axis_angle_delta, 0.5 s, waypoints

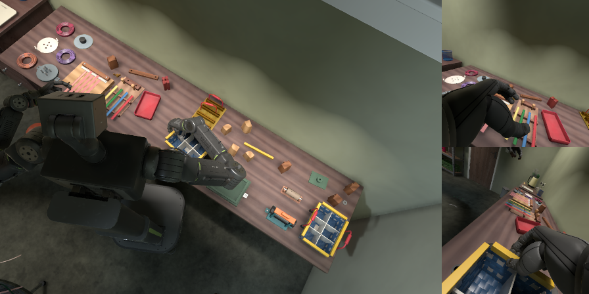R 361 -128 87, -19 17 -97, 55 83 4, 5, tips 13 30 104, 18 48 105, 4 47 105, -9 36 47, -18 35 43. L 397 333 262, 21 -79 -57, -97 -26 0, 46, tips 12 -10 104, 20 -69 105, 5 -69 105, -8 -34 55, -18 -33 50. Base. Camera -177 -326 1370, 37 -4 -93, 14 -99 10

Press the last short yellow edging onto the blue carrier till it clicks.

right position: -0.2 -0.3 -0.2; rotation: -0.60 0.80 -0.03 0.7; gripper: 0.0; thumb: 0.4 3.3 -1.8; index: -0.2 -1.8 -0.9; middle: -0.1 -1.9 -1.1; ring: 0.0 0.0 0.0; little: 0.1 -0.1 0.1
left position: 0.2 -0.2 0.0; rotation: 0.43 0.10 -0.90 0.8; gripper: 4.6; thumb: 0.0 0.1 0.0; index: 0.0 0.0 0.0; middle: 0.0 0.0 0.0; ring: 0.0 0.0 -0.1; little: -0.1 0.0 -0.1
base: 0.0 0.1 0.0
